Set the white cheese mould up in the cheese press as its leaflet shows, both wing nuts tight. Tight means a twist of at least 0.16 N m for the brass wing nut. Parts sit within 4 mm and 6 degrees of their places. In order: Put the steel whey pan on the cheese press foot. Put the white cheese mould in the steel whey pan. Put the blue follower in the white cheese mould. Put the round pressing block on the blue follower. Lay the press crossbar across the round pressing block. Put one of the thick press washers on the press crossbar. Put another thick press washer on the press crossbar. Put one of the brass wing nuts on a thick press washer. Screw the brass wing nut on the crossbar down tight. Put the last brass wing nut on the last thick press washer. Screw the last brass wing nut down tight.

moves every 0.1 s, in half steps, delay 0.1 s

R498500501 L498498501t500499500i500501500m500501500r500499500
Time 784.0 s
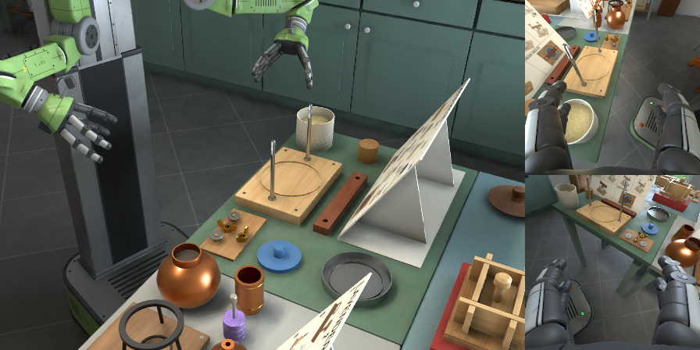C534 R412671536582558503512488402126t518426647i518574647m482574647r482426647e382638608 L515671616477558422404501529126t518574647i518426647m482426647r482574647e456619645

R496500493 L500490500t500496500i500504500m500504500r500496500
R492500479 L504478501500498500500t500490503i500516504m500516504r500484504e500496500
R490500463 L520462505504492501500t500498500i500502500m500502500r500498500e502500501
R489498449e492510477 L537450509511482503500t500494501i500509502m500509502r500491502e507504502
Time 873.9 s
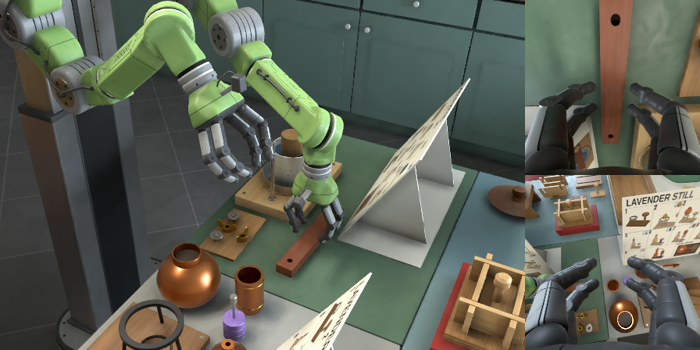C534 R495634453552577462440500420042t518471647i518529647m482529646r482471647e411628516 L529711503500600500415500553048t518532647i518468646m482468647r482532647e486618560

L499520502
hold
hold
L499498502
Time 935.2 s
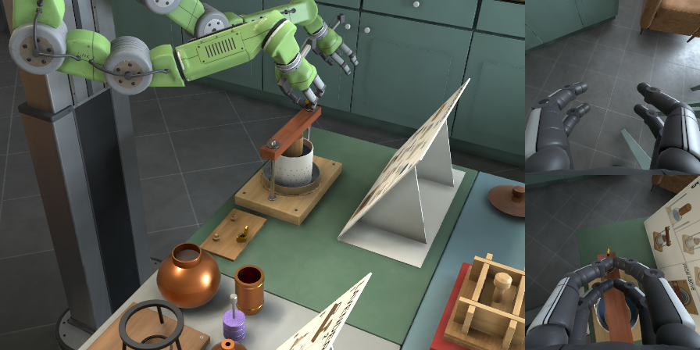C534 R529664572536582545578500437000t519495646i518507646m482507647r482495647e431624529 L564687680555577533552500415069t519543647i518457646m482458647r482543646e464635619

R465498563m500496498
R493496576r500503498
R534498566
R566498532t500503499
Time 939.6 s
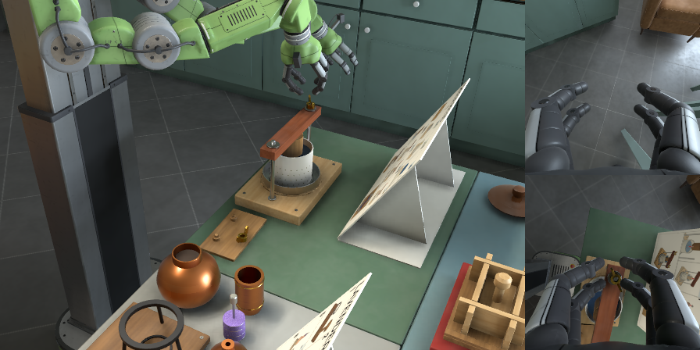C534 R530660581516597521599486491022t519481646i518519647m482520646r482480647e448611541 L564687680555577533552500415069t519543647i518457646m482458647r482543646e464634619

R504504482466442511500
R502502483471446514500r500501500
R500500485475452515500t500501501e546472525 Le502498501
R500500492486472510500i500499500
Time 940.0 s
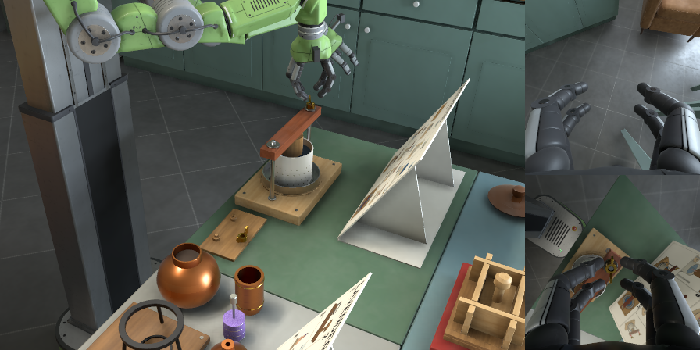C534 R531661578502600504596496529022t519481646i518519647m482519646r482481647e458604547 L564687680555577533552500415069t519543647i518457646m482458647r482543646e463634619

R497500497495490503500t500501500m500499500r500501500
hold
R496498499
R498498499499502498500
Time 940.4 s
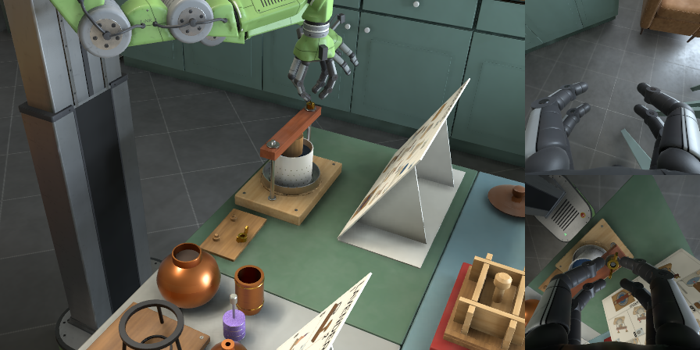C534 R531661577499600500593501537020t519482646i518518647m482519646r482482647e460603547 L564687680555577533552500415069t519543647i518457646m482458647r482543646e463634619

R498498501499512498500
R498500501502522499500
R497500503502530499500
R496502501499532498500
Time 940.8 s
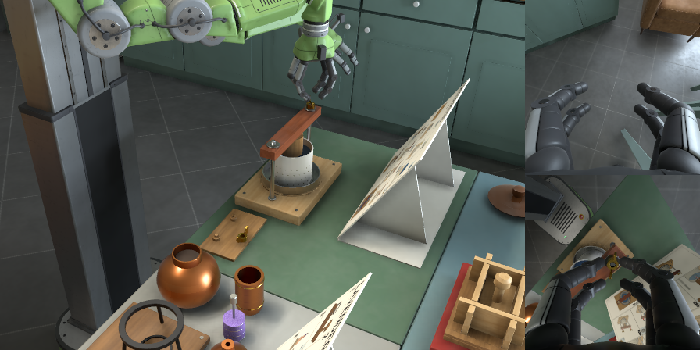C534 R531662577500600500597500524020t519482646i518518647m482518646r482482647e459603547 L564687680555577533552500415069t519543647i518457646m482458647r482543646e463634619

R496510501499524498500
R496518501502514499500
R498522499
R498520499
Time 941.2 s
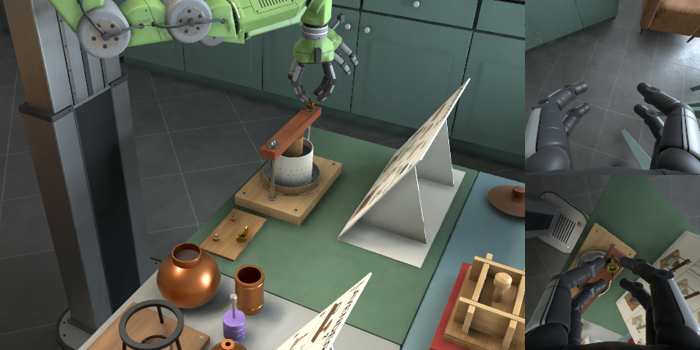C534 R531665578500600501599500512020t519482646i518518647m482518646r482482647e459604547 L564687680555577533552500415069t519543647i518457646m482458647r482543646e463634619

R498512501499500498500
hold
hold
Rt500502500i500497500m500498500r500503500
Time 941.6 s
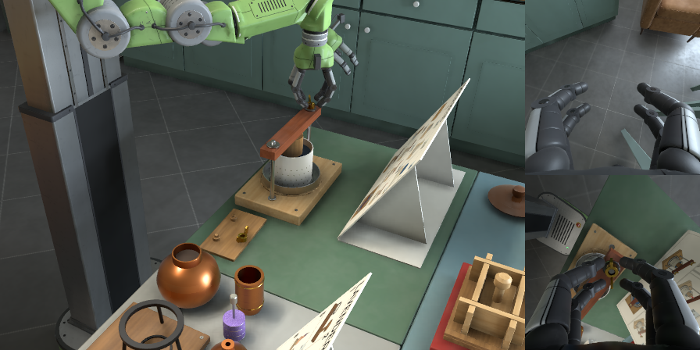C534 R531667578501600500599499512020t519482646i518518647m482518646r482482647e459605547 L564687680555577533552500415069t519543647i518457646m482458647r482543646e463634619

Rt500504500i500495500m500496500r500505500
Rt500504500i500495500r500505500
Rt500504500i500495500m500496500r500505500
Rt500504500i500495500m500496500r500505500
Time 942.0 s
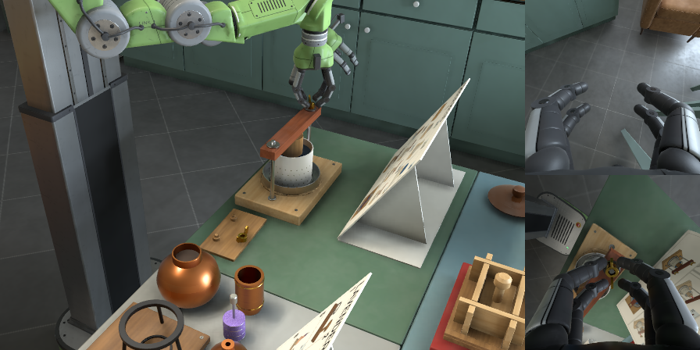C534 R531667578501600500599499512010t519487646i518513647m482515646r482487647e459605547 L564687680555577533552500415069t519543647i518457646m482458647r482543646e463634619

Rt500504500i500495500m500496500r500505500
Rt500504500i500494500m500496500r500505500
Rt500504500i500494499m500496500r500501499
Rt500499500i500499499m500496500r500500499
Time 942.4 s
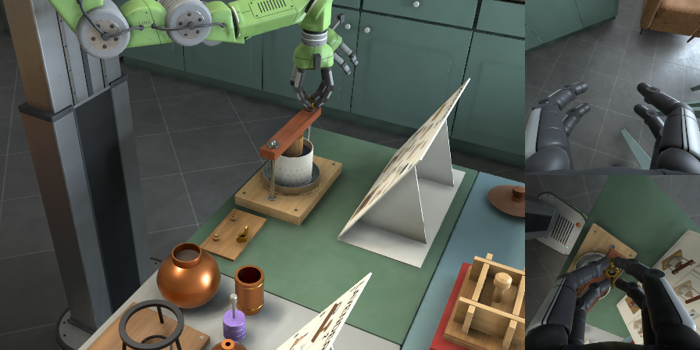C534 R531667578501600500599499512002t519491647i518508647m482510646r482490647e459605547 L564687680555577533552500415069t519543647i518457646m482458647r482543646e463634619

R498500499t500499500i500499499m500496500
Rm500496500
Rt500506498i500491497m500493497r500508497
Rt500517492i500477487m500479488r500523488
Rt500526485i500465476m500467477r500535477
Rt500527483i500462473m500464474r500538474
